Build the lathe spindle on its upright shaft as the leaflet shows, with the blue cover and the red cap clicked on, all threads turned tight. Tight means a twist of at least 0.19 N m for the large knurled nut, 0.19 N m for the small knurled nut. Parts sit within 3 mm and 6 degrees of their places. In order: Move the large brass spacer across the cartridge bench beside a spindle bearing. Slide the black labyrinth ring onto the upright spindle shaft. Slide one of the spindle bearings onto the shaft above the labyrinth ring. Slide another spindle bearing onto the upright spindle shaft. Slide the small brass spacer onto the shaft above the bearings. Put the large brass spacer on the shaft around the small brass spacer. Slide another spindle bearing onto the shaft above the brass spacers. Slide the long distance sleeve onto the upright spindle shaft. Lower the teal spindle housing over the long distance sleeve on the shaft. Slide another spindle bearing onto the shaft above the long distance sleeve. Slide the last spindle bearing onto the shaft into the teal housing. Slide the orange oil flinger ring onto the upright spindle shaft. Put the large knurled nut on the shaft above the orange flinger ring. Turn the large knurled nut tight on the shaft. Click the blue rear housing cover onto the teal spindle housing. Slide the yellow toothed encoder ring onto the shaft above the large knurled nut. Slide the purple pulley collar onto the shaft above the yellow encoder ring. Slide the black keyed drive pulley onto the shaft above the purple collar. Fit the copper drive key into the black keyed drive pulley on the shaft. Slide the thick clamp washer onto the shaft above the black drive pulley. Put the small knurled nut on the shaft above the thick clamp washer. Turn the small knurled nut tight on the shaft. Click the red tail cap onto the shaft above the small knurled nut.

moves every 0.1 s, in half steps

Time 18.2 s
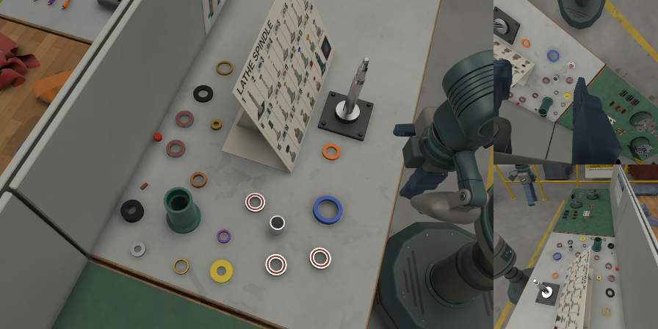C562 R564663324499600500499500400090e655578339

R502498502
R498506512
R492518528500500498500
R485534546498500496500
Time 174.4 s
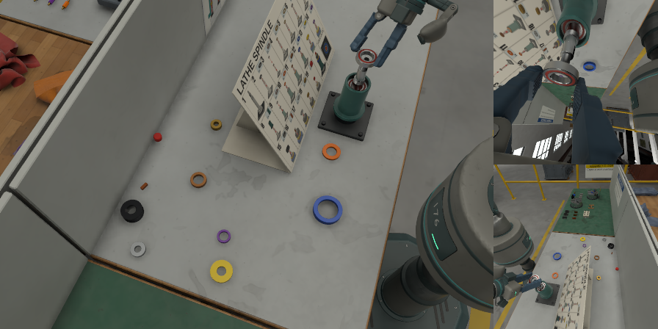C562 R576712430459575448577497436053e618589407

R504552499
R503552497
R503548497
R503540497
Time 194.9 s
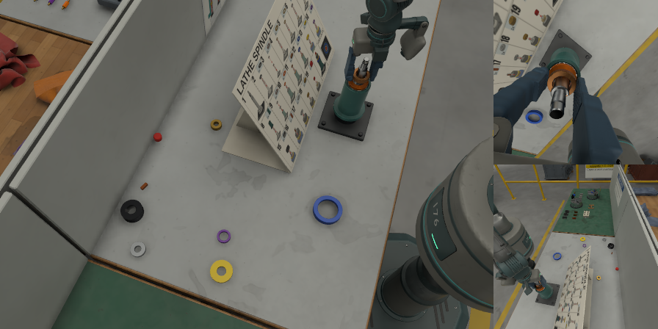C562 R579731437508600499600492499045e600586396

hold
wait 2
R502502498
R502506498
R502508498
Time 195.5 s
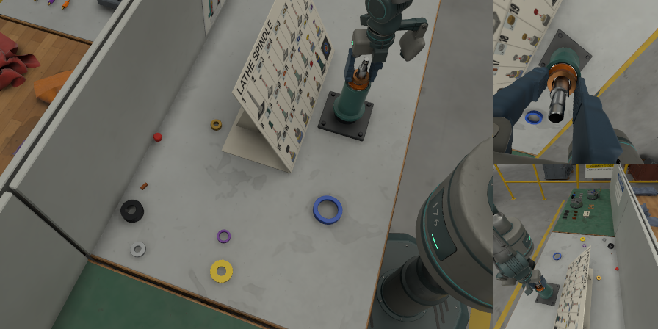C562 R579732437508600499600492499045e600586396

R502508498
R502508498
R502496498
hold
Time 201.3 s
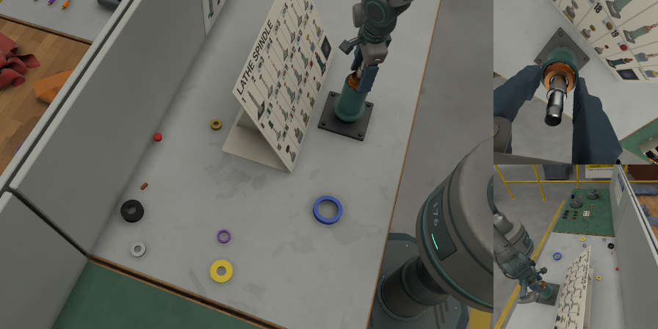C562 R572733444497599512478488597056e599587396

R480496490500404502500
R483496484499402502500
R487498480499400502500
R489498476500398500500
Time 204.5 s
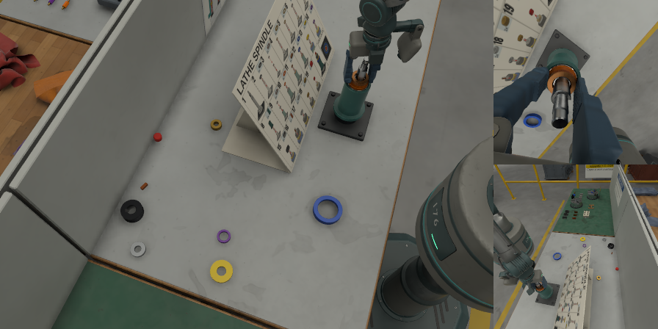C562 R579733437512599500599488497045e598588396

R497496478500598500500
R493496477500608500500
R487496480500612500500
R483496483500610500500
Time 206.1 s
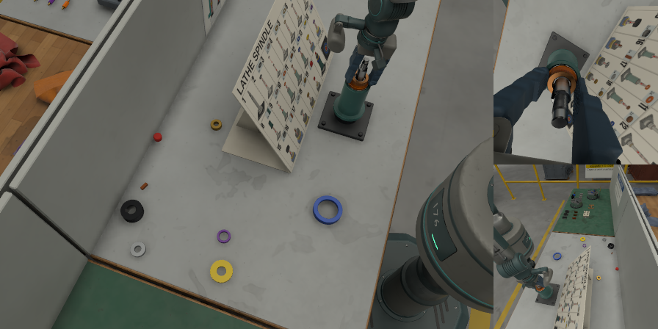C562 R567733437487599500402487513045e600587397

R512498522503600497500
R516496519501596497500
R519496516502594499500
R520496513501594499500
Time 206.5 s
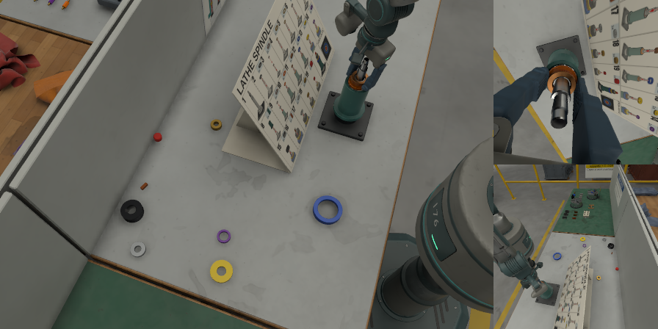C562 R569733441491599509438488577045e599587396

R522496510501594498500
R526496506501594498500
R524496503500590498500
R524496499500586498500
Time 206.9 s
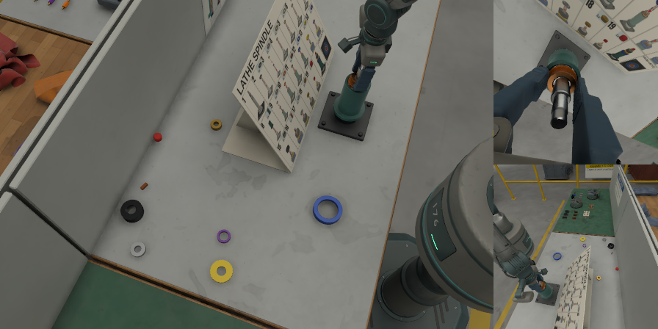C562 R574733443500599512512488599045e599587396

R520496497502564498500
R512496498501530497500
hold
hold
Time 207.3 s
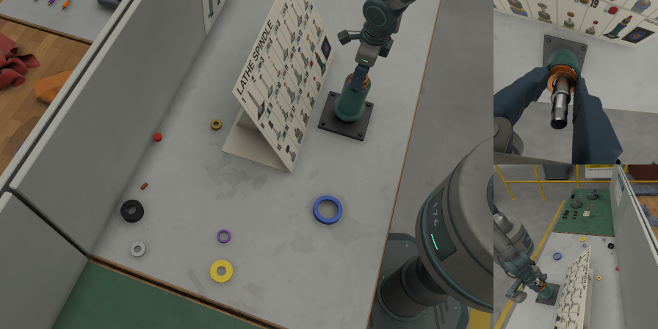C562 R575733442504599511541488590045e598587396

R502498499500500500500
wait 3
R501498497500500500500
hold
hold
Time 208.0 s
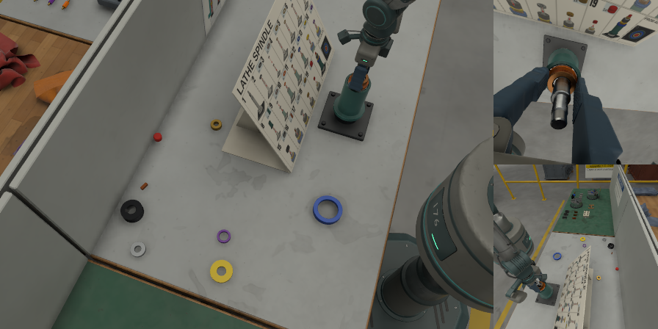C562 R575733442504599511542488590045e598587396

hold
R501498497500500500511
hold
hold
hold
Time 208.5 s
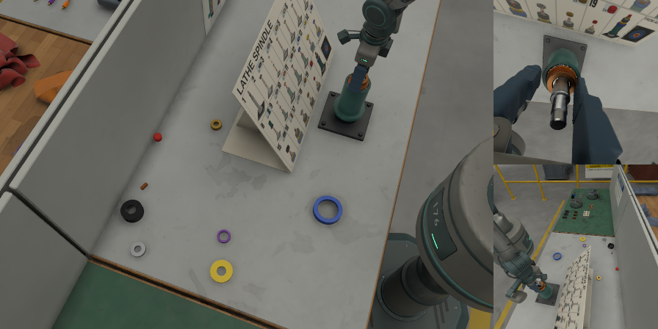C562 R575733443504599511542488590056e598587396

hold
R504498500500498500500
R509496504500494500500
R504496507500474500500
R492496506500444500500
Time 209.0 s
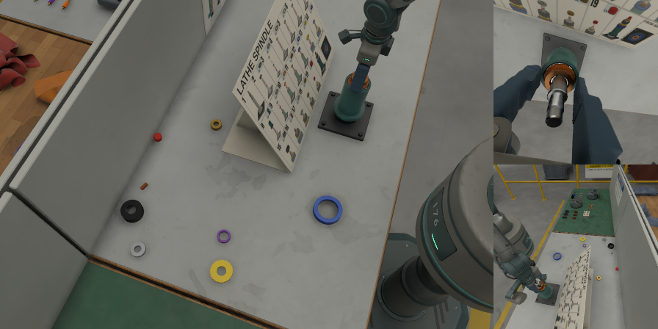C562 R576733444503599511534488593056e599587396

R484498502500420500500
R479498497500406500500
R479498494500402500500
R481498490500402502500
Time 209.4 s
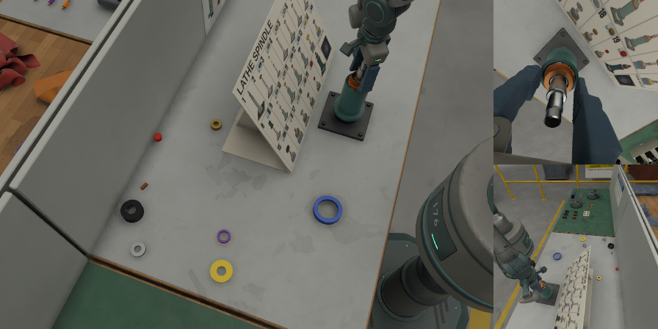C562 R571733444497599511470488595056e599587396

R481496486499402502500
R484496483499402502500
R486496479499400502500
R491498475499396501500
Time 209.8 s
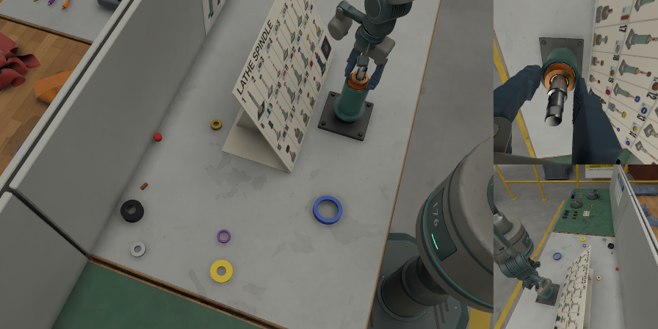C562 R567733441490599505414488549056e599587397

R495498473501392502500
R501498472501390502500
R506496471498390500500
R512496473498390500500
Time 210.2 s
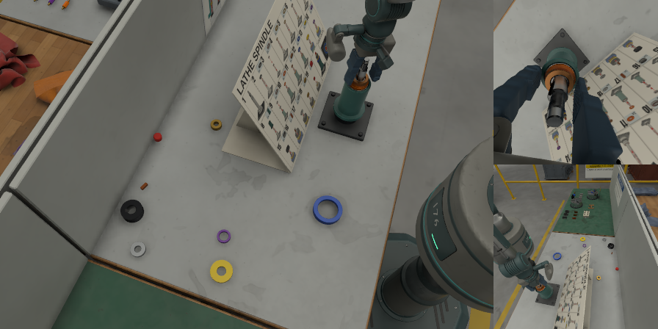C562 R567733436488599498403488481056e599587397

R515498475499390502500
R520498479499390502500
R524498484498390499500
R527498489499390498500
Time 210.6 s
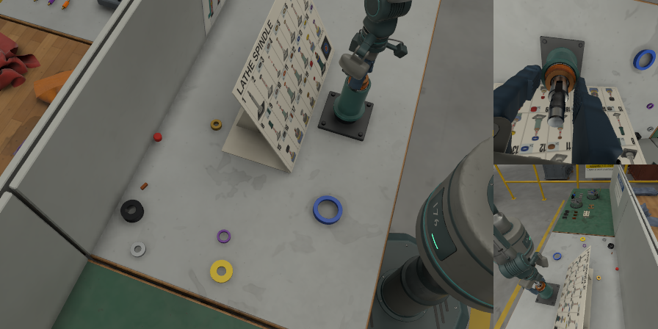C562 R570733431495599489458488410056e599588397

R530498492498390501500
R529496499498390501500
R528496503500390500500
R525498508500390500500
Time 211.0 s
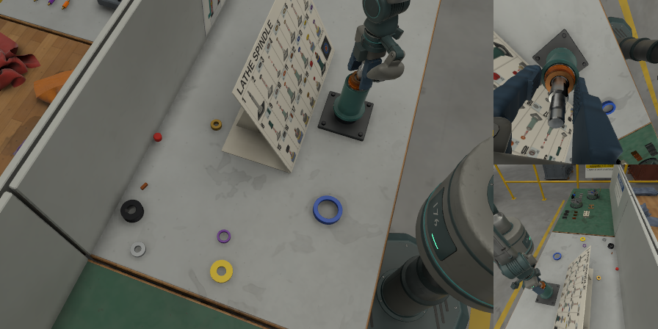C562 R576733431505599489538488409056e599588397

R523498513500392500500
R518498519500392500500
R516498521500392500500
R510498520500400500500
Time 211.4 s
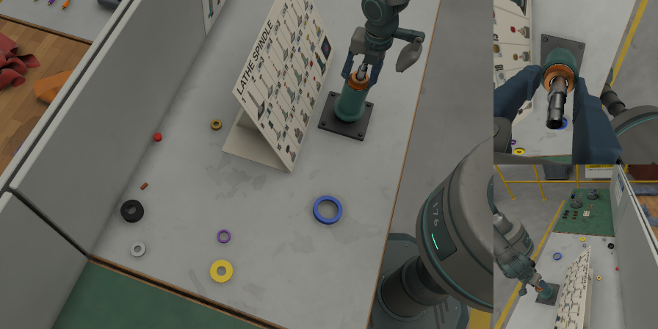C562 R580733435512599496593488466056e598588397

R505496517500416500500
R498496511502448500500
R494498502502482500481
hold
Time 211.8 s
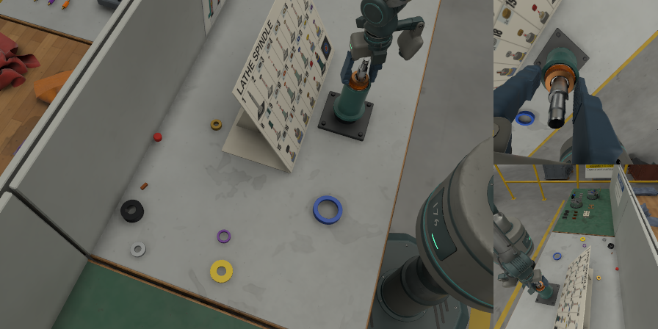C562 R580733438512599501599487507056e598588396

hold
R504496498
R504496496500504500500
R504496492500532500491
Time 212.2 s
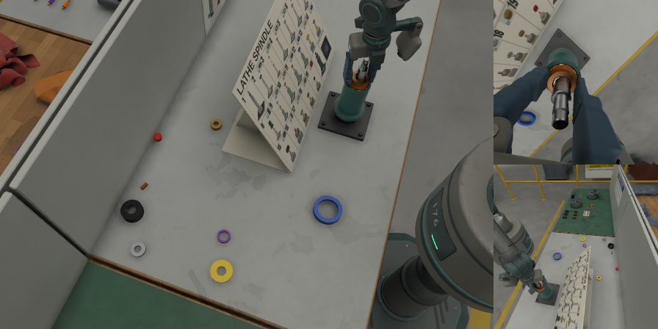C562 R579733438512599501599487506045e597588396

R503496484500566500500
R499496480500590500500
R496496478500604500500
R492496480500610500500
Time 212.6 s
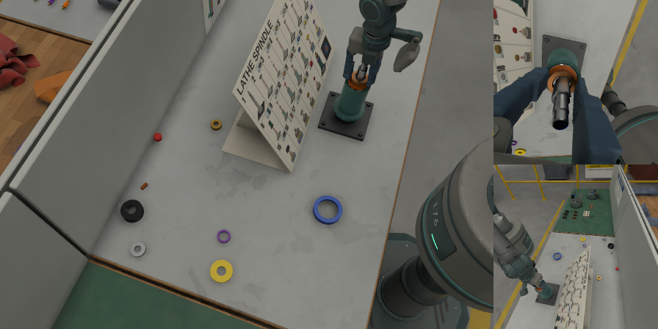C562 R578733434511599494584488448045e598588397

R486496483500612500500
R483496486500612500500
R480496490500612500500
R481496495500610500500
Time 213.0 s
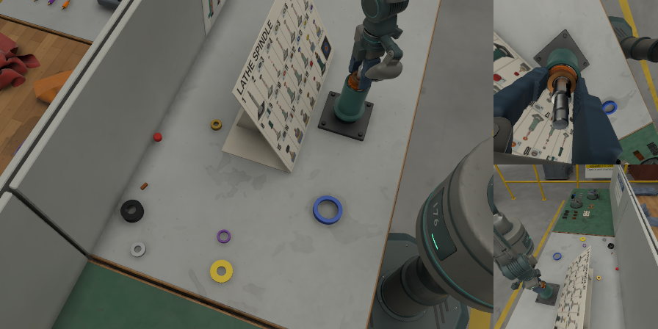C562 R575733431503599488517488402045e599588398

R480496499502610500500
R480496505502610500500
R482496509502610499500
R485496514502610499500
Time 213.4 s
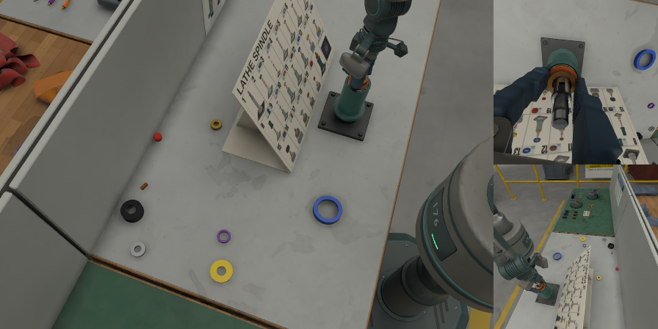C562 R570733432493599490439488422045e599588398

R487496519502610499500
R491496521503608500500
R495496522503608499500
R502496523502608499500
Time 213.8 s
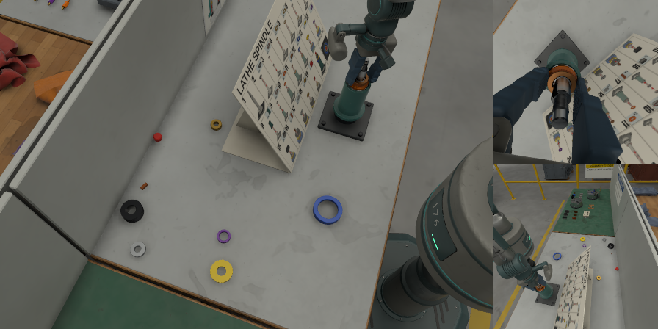C562 R567733436488599497401487492045e600587398

R505496524502608498500
R509496521504604497500
R513496519503598497500
R517496516501594497500
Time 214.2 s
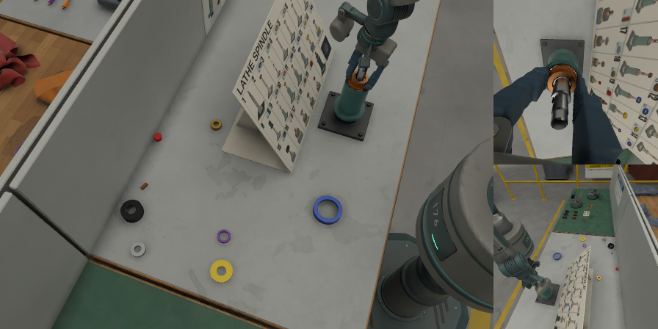C562 R569733441490599507425488565045e599587397

R519496512501594499500
R521496512501594498500
R523496508501594498500
R524496503501594498500
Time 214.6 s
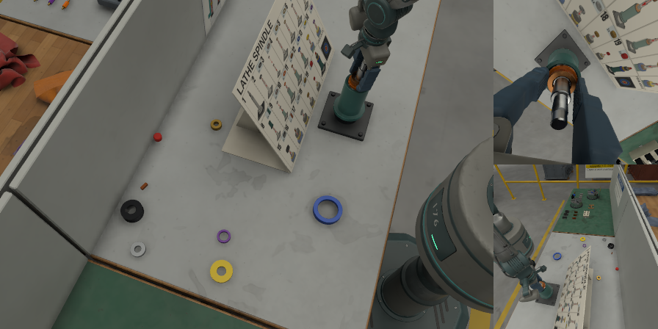C562 R572733443497599512486488598045e599587396

R524496501500590498500
R522496497500578498500
R514496499501548498500
R508496499
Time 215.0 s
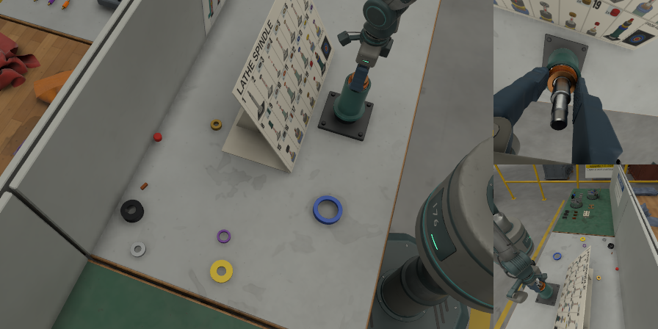C562 R575733442504599511540488591045e598587396

hold
hold
R502498499500500500500
hold
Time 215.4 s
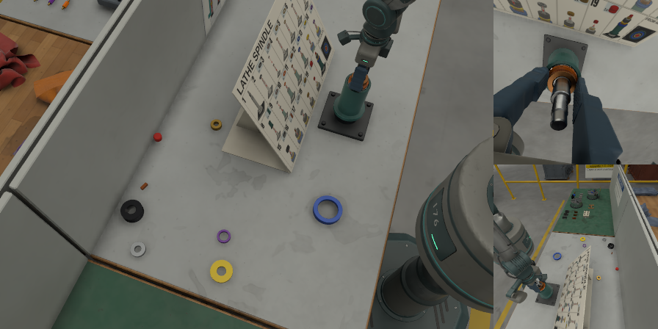C562 R575733442504599511542488590045e598587396

hold
hold
R501498497500500500500
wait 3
R502498499500500500511
hold
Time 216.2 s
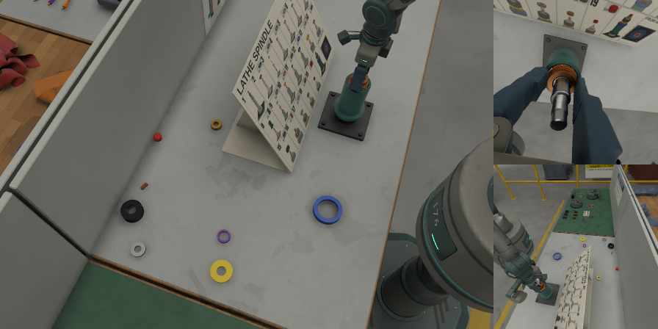C562 R575733442504599511542488590045e598587396

hold
hold
hold
R505496502500498500500
R506496508502488499500
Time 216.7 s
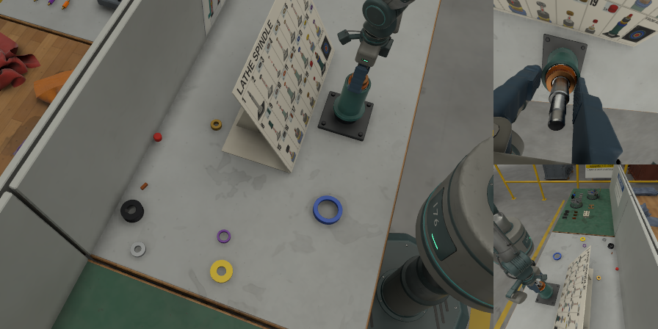C562 R576733443504599511540488591056e598587396

R497496508500458500500
R486498504500430500500
R481498500500412500500
R479498495500404502500
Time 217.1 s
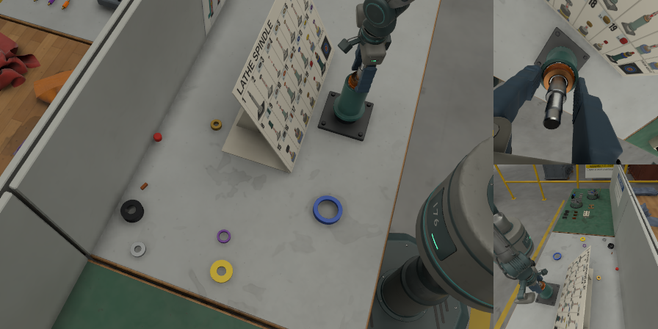C562 R572733444499599512487488598056e598587397

R480496492500402502500
R482496488500402502500
R483496484499402502500
R484498480500402500500
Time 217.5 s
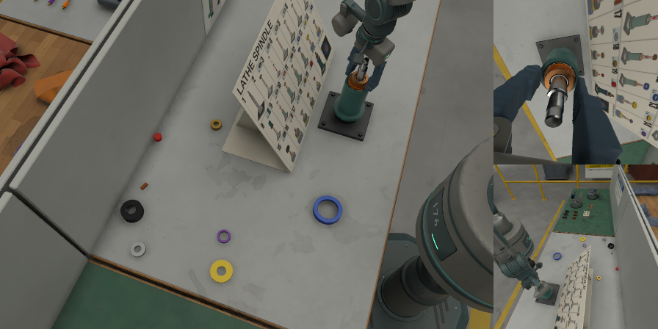C562 R568733442491599508425488565056e599587397

R488498478500398500500
R493498473498394501500
R498496472499390503500
R503496470499390502500
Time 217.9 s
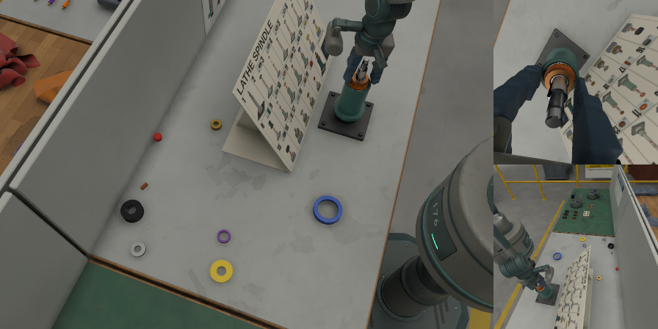C562 R566733436488599499401488491056e599587397

R509496472498390500500
R515498474500390500500
R518498477499390502500
R523498479499390502500
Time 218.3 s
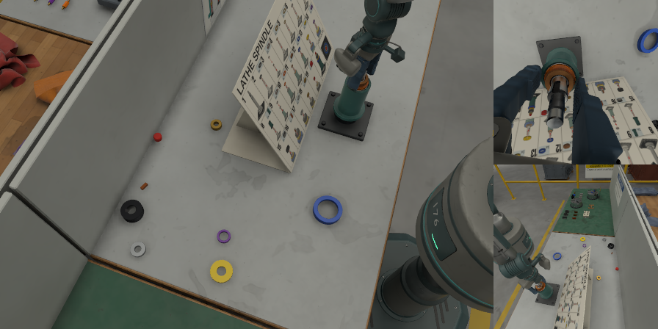C562 R569733431493599490440488421056e599588397

R526498486500390500500
R528498492500390500500
R528496496499390498500
R528496500500390498500
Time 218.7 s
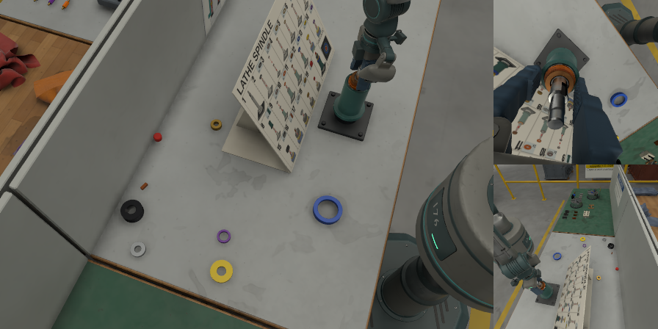C562 R575733430503599488519488402056e599588397

R528498506500390500500
R526498511500390500500
R521498516500392500500
R515498520500392500500
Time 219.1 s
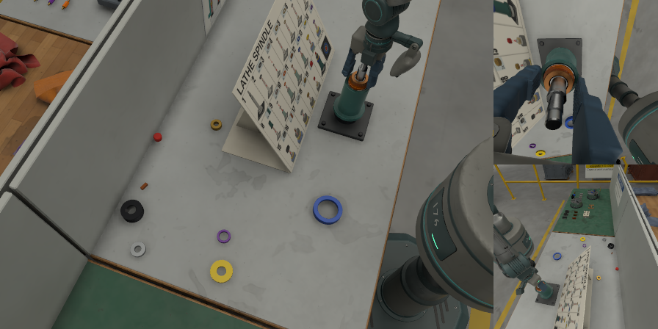C562 R579733433510599494584488448056e598588397

R512498521500396500500
R508496520500406500500
R502496516500430500500
R497498506500466500500
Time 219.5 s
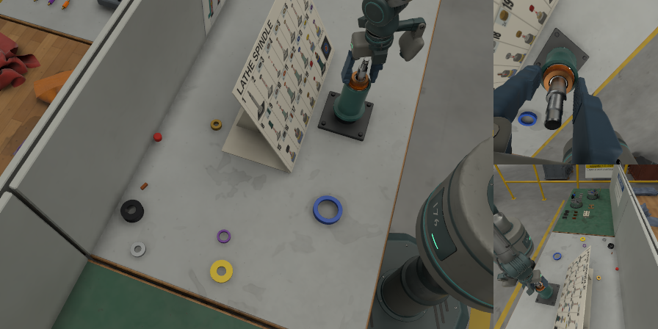C562 R580733438512599501599488506056e598588397

R494498498502492500481
hold
R500496498500502500500
hold
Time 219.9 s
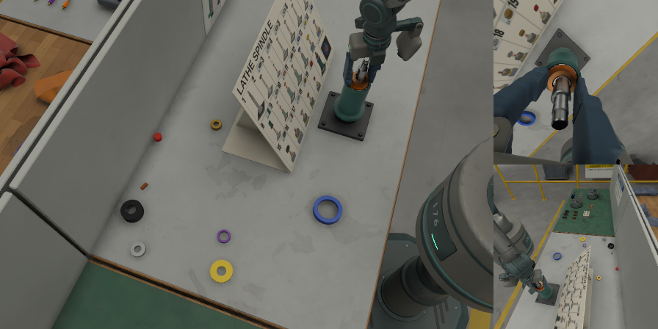C562 R579733437512599501599488507045e598588396

hold
hold
R504498496500516500492
R505498488500550500500
R502498482502580500500
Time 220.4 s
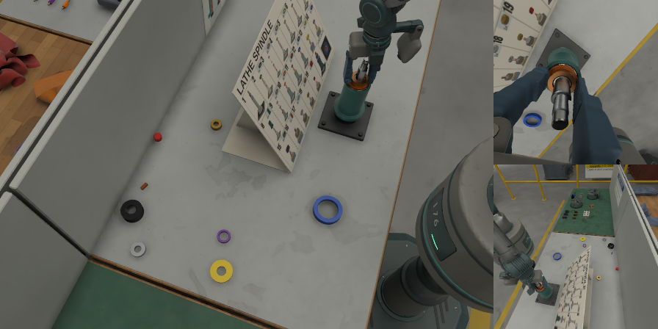C562 R579733436512599499599488491045e598588397

R498498480502598500500
R494498479500608500500
R490498480500612500500
R485498484500612500500
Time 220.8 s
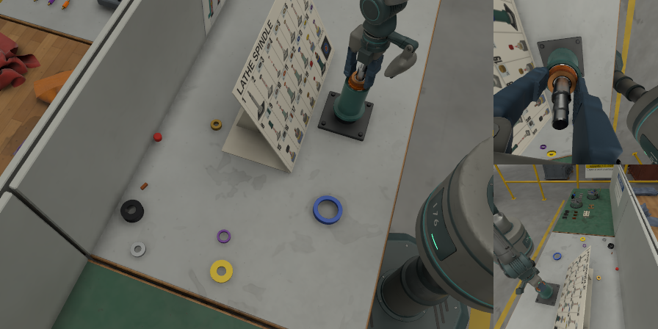C562 R578733433509599492572488432045e598588397

R482498488500612500500
R481498493500612500500
R480498497500612500500
R480498503500612500500
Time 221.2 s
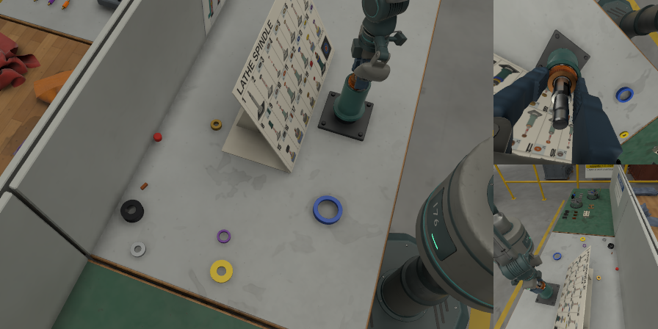C562 R573733431499599488487488402045e599588398

R481498507500610500500
R483498511501610502500
R486498516503610501500
R490498518503610500500
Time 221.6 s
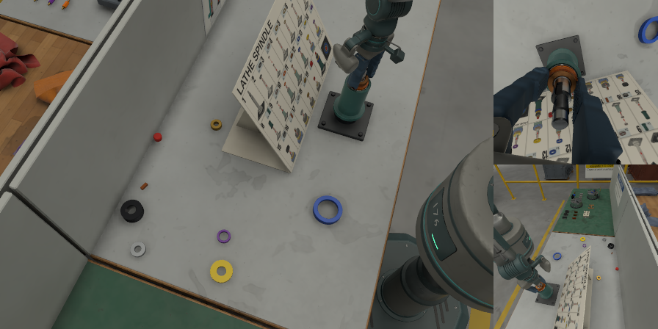C562 R569733433490599492418488444045e599588398

R494498520503610499500
R498498523503610499500
R504498523502608498500
R507498522502606498500
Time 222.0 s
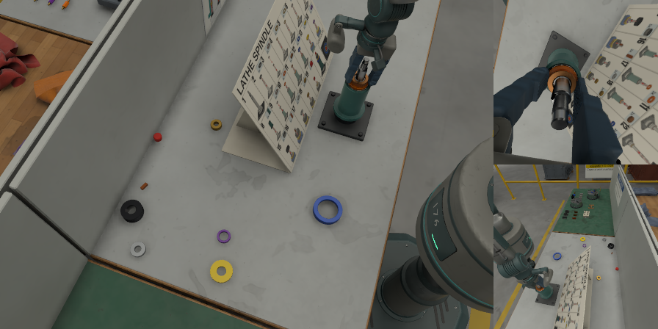C562 R568733438488599502403488523045e600587397

R511498520501600498500
R515498517502596499500
R518498514502594499500
R520498511501594499500
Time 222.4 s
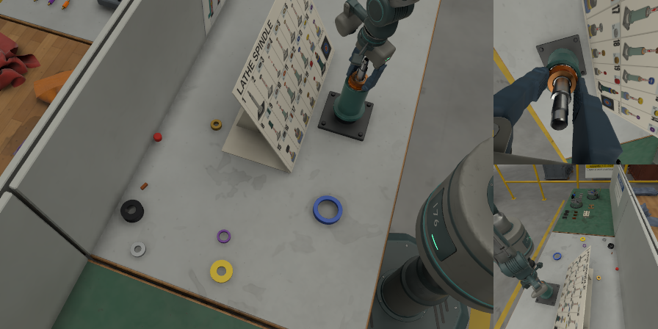C562 R569733441491599509437488577045e599587397

R521498509501596498500
R524498505501596498500
R522498501500592498500
R522498499500586498500
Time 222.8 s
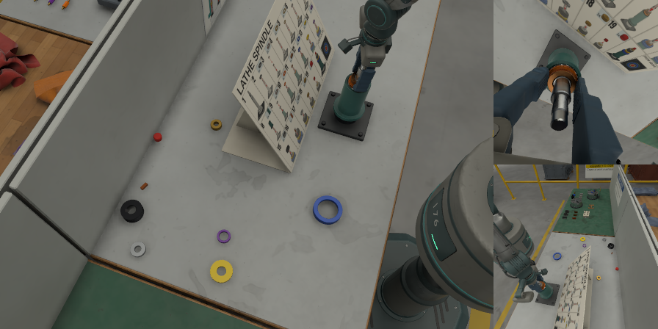C562 R574733443500599512512488599045e598587396

R518498497500564498500
R510498499501530497500
hold
hold
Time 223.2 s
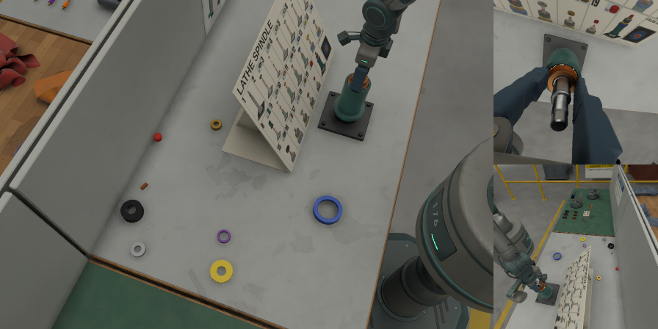C562 R576733442504599511541488591045e598587396

hold
R502498499500500500500
hold
hold
hold
R501498497500500500500
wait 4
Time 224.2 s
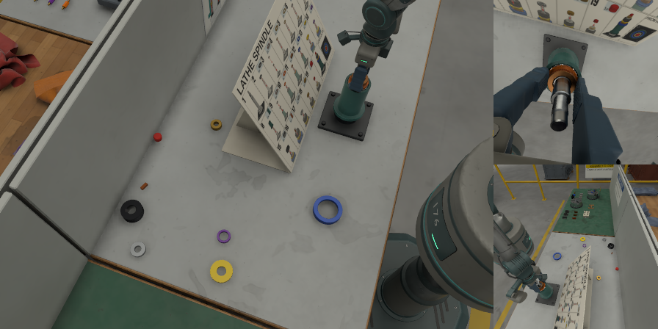C562 R576733442505599511542488590044e598587396

hold
hold
hold
R501498497500500500511
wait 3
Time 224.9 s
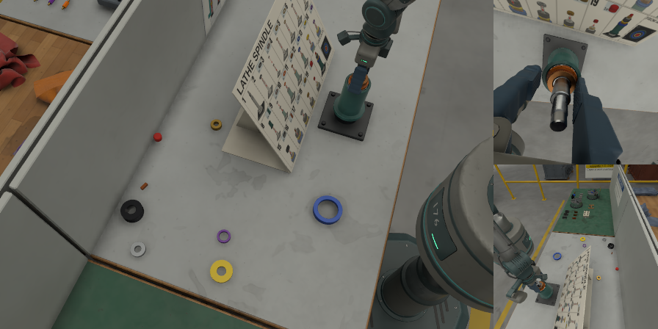C562 R576733442505599511542488590056e598587396

hold
R505498502500498500500
R506498508500492500500
R500496509500466500500
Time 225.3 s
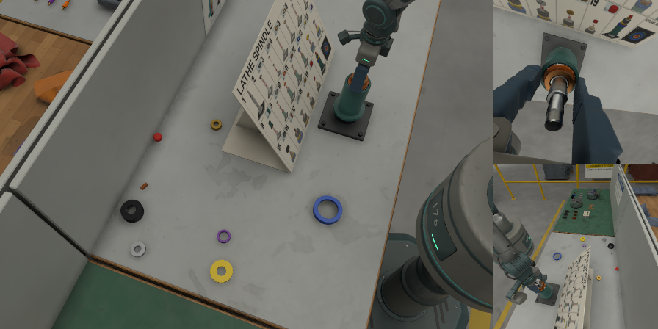C562 R576733443505599511539488591056e598588397

R489496505500436500500
R480498498501414502500
R479498496500404502500
R480496492500402502500
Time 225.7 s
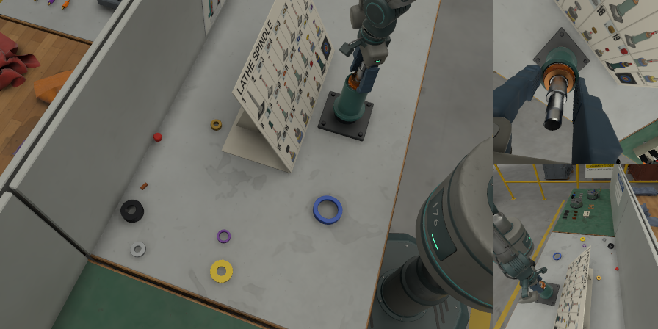C562 R572733444498599512482488598056e599587397

R480496489500404502500
R482498485500404500500
R485498482500400500500
R487498478499398502500
